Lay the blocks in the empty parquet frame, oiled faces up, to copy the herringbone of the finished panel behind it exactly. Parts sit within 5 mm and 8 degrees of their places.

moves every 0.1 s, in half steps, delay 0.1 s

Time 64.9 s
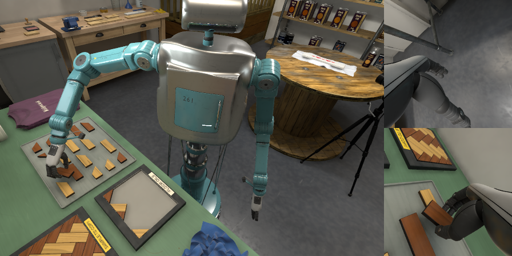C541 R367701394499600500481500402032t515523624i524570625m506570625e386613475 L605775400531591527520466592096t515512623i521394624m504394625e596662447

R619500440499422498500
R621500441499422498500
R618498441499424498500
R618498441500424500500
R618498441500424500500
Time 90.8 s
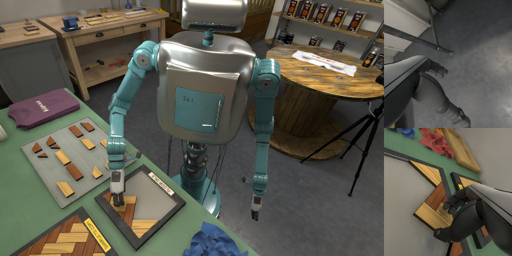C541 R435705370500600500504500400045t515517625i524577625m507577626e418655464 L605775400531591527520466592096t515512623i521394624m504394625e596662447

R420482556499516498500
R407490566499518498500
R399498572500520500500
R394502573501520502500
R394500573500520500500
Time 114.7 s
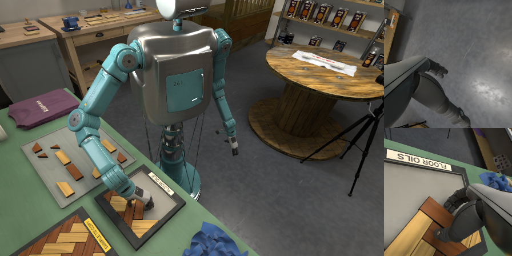C541 R454710362477597498597523504050t515516625i524584625m506579626e398642412 L584775514502591541449466579096t515512623i521394624m504394625e544662540

Ri500496501
R503502500i499495500m500498500
R507500502500500497500i499494500
R502486503502500476500i499495500
R496472501504500455500i500497500
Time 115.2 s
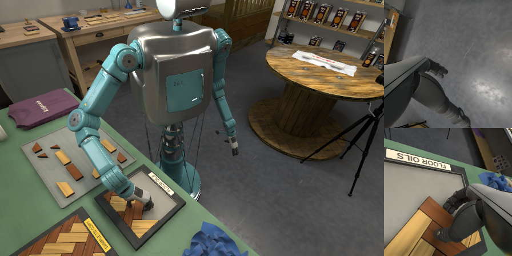C541 R454710361480598498598520504046t515516625i524578626m506577625e398642412 L584775514502591541449466579096t515512623i521394624m504394625e544662540

R492476499503502463500
hold
hold
hold
R484488505500494500500t500499500i500502500m500502500
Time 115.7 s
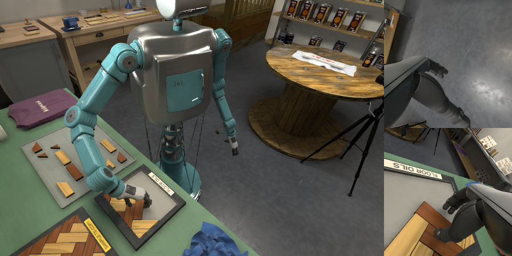C541 R454706361500600500600500504045t515516625i524577626m506576625e394641415 L584775514502591541449466579096t515512623i521394624m504394625e544662540

R460478510500488500500
R430478516500482500500
R405484523500476500500
R389490527500470500500
R380496529502468499500
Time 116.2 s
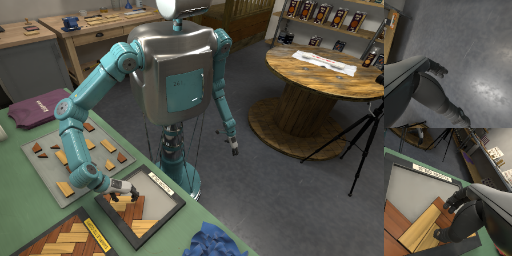C541 R438701365500600499598500519048t515516625i524578626m506578626e386635418 L584775514502591541449466579096t515512623i521394624m504394625e544662540

R378500530503466500500
R376502531501466502500
R376502531501466502500
R374502531501466502500
R375500530501466502500
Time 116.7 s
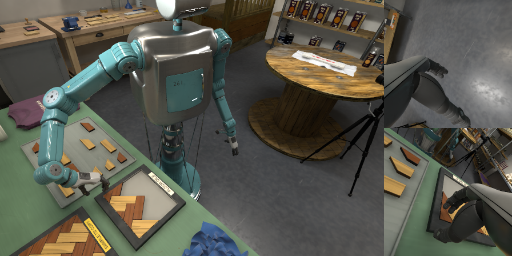C541 R408701373501600500589499545048t515516625i524578626m506578626e377626421 L584775514502591541449466579096t515512623i521394624m504394625e544662540

R376502531501466502500
R384510531500468503500
R393520526500472503500
R418530520501478502500
R447532512501486502500
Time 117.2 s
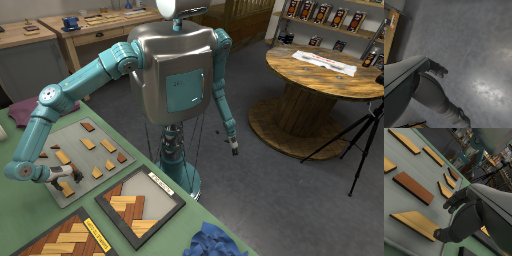C541 R375704381501600499571500570048t515516625i524578626m506578626e375622420 L584775514502591541449466579096t515512623i521394624m504394625e544662540

R473524507501492504500
hold
hold
hold
R500516500
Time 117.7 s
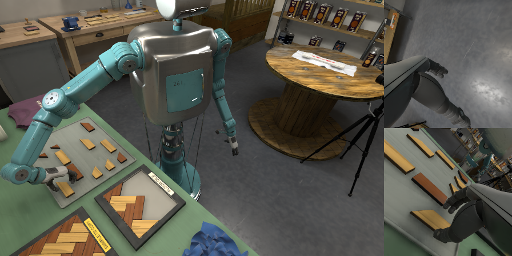C541 R370708382500600500567500574048t515516625i524578626m506578626e379625417 L584775514502591541449466579096t515512623i521394624m504394625e544662540

R498532501
R498532501
R499522498
R500512500500500500500
hold
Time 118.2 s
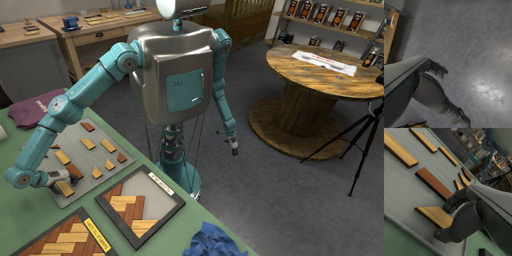C541 R370714382500600500568500574048t515516625i524578626m506578626e384629413 L584775514502591541449466579096t515512623i521394624m504394625e544662540

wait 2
Rt501506500i500494500m500495500
hold
Ri500493500m500495500
Rt500505500i500493500m500495500
Ri500493500m500495500
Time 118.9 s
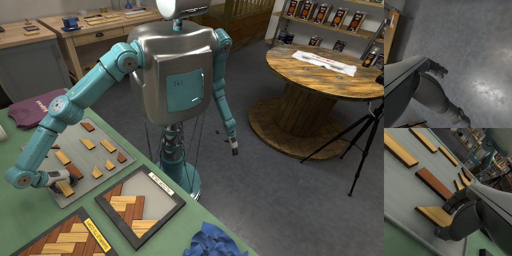C541 R370714382500600500568500574039t515520625i524574626m506574625e384629413 L584775514502591541449466579096t515512623i521394624m504394625e544662540

Rt500504500i500492499m500495500
R499502498t500502499i499496499m500499499
Rt500507499i499496499m500498499
R499492498m500499499
R500476500t501507499m500498500
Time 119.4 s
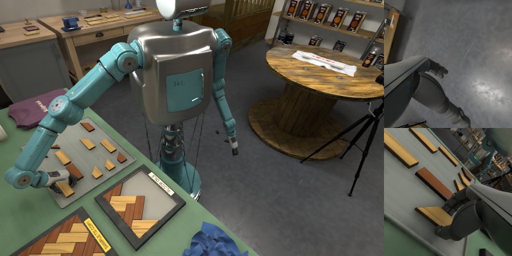C541 R370714382500600500568500574032t515522625i524569626m506570625e384629413 L584775514502591541449466579096t515512623i521394624m504394625e544662540

R508462497500506500500
R524454492500516500500
R549456486500532500500
R576464479500550500500
R597476473500564497500e477490539
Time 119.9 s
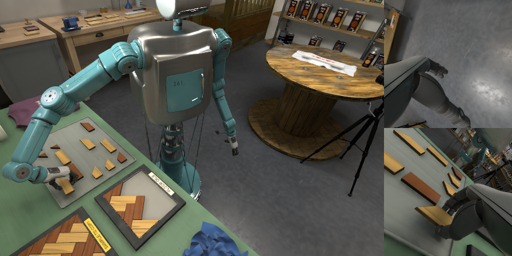C541 R375705381499600500576501565032t515522625i524569626m506570626e376623420 L584775514502591541449466579096t515512623i521394624m504394625e544662540

R608490471500572497500
R612498467499576498500
R614500466499578498500
R614500466499578498500
R614500466499578498500e499510518
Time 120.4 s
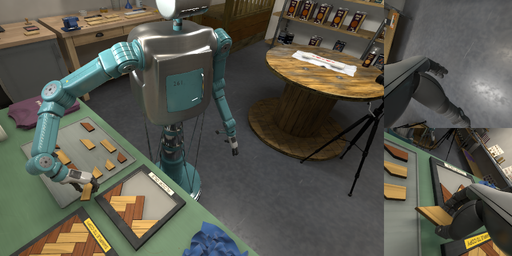C541 R400702374499600500599501514032t515522625i524569626m506570626e372624431 L584775514502591541449466579096t515512623i521394624m504394625e544662540

R611500468499576498500e501504504
R603500471499570498500e511520502
R600500471496566498500e528550507
R600500471496564498500e549580513
R601500468497566500500e577602518
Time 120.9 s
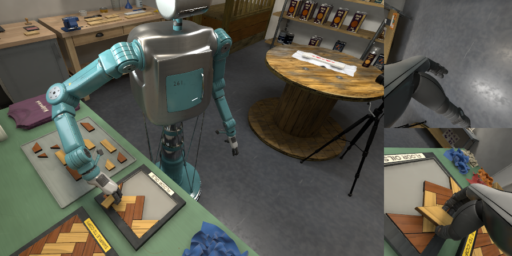C541 R430702365499600502583502444032t515522625i524569626m506570626e374629433 L584775513502591541449466579096t515512623i521394624m504394625e544662540

R607500466497570500500e611616516
R613500464497574500500e642616510
R611504466497574500500
R604510469498568501500
R582518477498554501500
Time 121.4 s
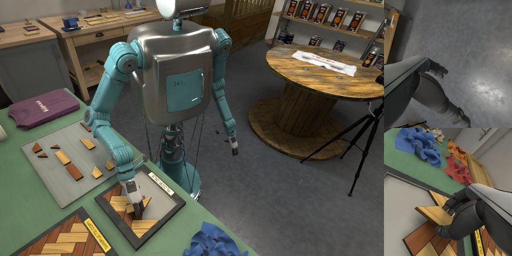C541 R458702357500600501533501406032t515522625i524569626m506570626e404657436 L584775514502591541449466579096t515512623i521394624m504394625e544662540

R560522483498536501500
R533516491498520501500
hold
R503502500
hold
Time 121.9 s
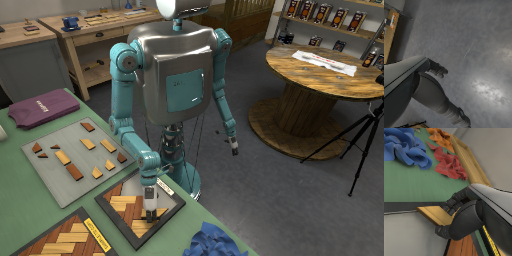C541 R471706353500600500504500400032t515522625i524569626m506570626e425663435 L584775514502591541449466579096t515512623i521394624m504394625e544662540

hold
hold
R502508506484500502500
R502514513468500501500
R502518516466498500500e477504547
R501516512472498499500e473500527
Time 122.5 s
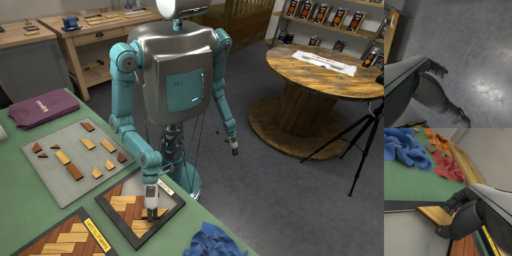C541 R471708354499599489504489401032t515522625i524569626m506570626e424664441 L584775513502591541449466579096t515512623i521394624m504394625e544662540

R501514504484500499500e482498513
R500510500494500499500
R500506500
hold
hold
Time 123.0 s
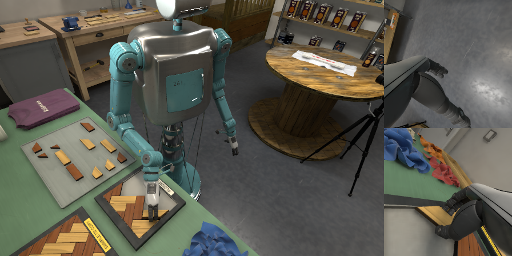C541 R472710355500597476504476403032t515523625i524569626m506570626e421664444 L584775514502591541449466579096t515512623i521394624m504394625e544662540

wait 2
Rt501503499i500498499m500499499
R500500500t500499500i500499500m500499500
R500498500i500501500m500501500
Rt500498500i500502500m500502500
R500498500t500498500i500503500m500503500
R499498498t500497500i500503500m500503500
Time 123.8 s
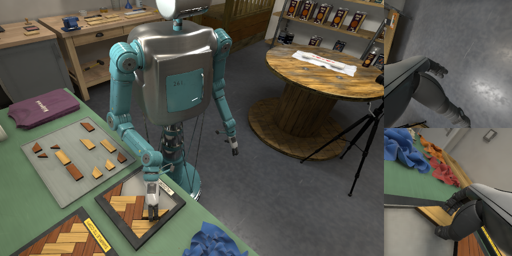C541 R472710355500597476505476403035t515521625i524571626m506571626e421664444 L584775514502591541449466579096t515512623i521394624m504394625e544662540

R500498493t500495500i500507500m500505500
R501498487t500497500i500505500
R497500485
R494500485
R495498489i500499500
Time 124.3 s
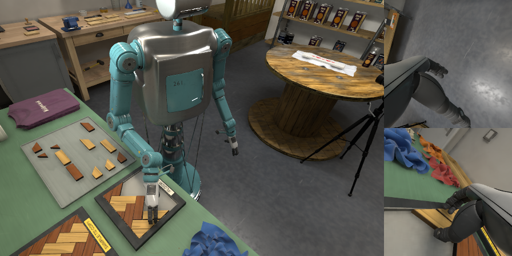C541 R471710353500597476504476403045t515517624i524577626m507577626e421664443 L584775514502591541449466579096t515512623i521394624m504394625e544662540

hold
R501500504t500502500
R503498508504500499500
R501486502527500500500
R501474494546500501500
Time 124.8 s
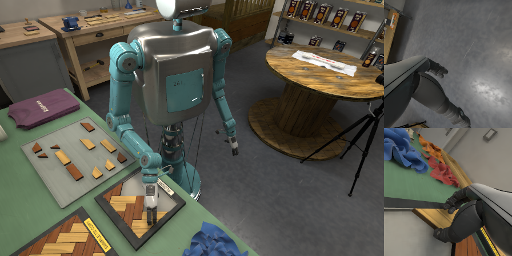C541 R471710352500597477504477403045t515517625i524577626m507577626e421664442 L584775514502591541449466579096t515512623i521394624m504394625e544662540

R501478494537500500500
hold
hold
R500498500
R498498501t500498500i500502500m500501500
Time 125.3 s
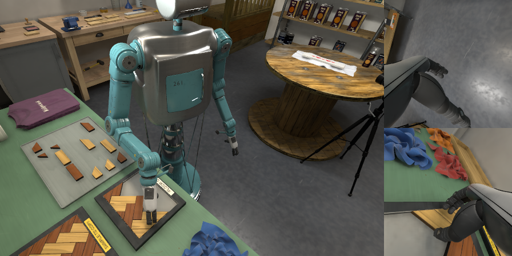C541 R471706353500600500504500400045t515517625i524577626m507577626e422662433 L584775514502591541449466579096t515512623i521394624m504394625e544662540

R484488509500502500500
R465480520501506502500
R437478536501512502500
R415482550500516500500
R398490560500518500500
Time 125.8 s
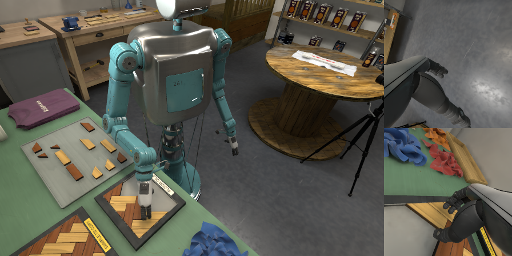C541 R464703357500600500500500400047t515516625i524578626m507578626e417662437 L584775514502591541449466579096t515512623i521394624m504394625e544662540

R390496563500520500500
R387500566500520500500e430472584
R387500566501520502500e436464585
R387500566501520502500e445458587
R390500566501522502500e455452590
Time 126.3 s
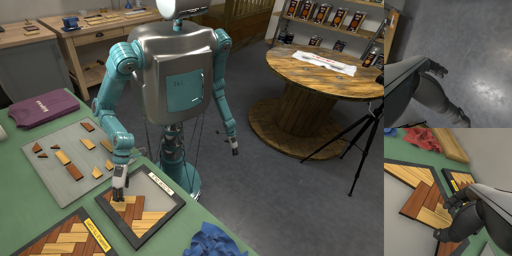C541 R435701374500600500482500402048t515515625i524578626m507578626e399656459 L584775513502591541449466579096t515512623i521394624m504394625e544662540

R390502566500522500500
R387502566500520500500
R387500566501520502500
R387500566500520503500
R388500567500520500500e485436568
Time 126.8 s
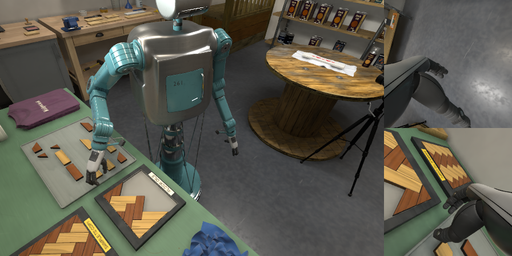C541 R405701391500600500464500407048t515515625i524578626m507578626e389641482 L584775514502591541449466579096t515512623i521394624m504394625e544662540

R388500567500522500500e487436557
R387500566501522502500e491440549
R387502566501520502500e494444542
R387500566500520500500
R390502566498520501500e510470530
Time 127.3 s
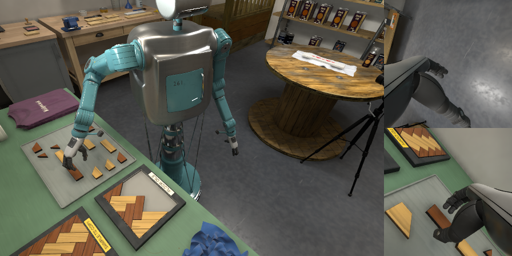C541 R375701409500600501447501415048t515515625i524578626m507578626e386625497 L584775514502591541449466579096t515512623i521394624m504394625e544662540

R395508563498520501500e518490524
R405518557501518502500e512498513
R428528543501514502500e503504500
R451532528500510500500e500510493
R477522512
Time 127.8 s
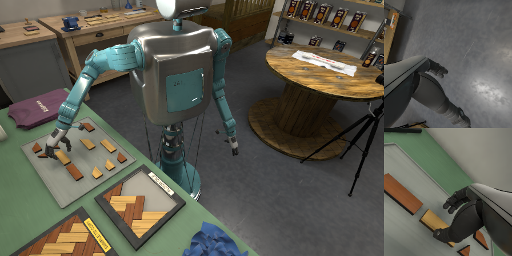C541 R349704424500600500434500425048t515515625i524578626m507578626e387620502 L584775514502591541449466579096t515512623i521394624m504394625e544662540

R494508505
hold
hold
R502516499
R501532502
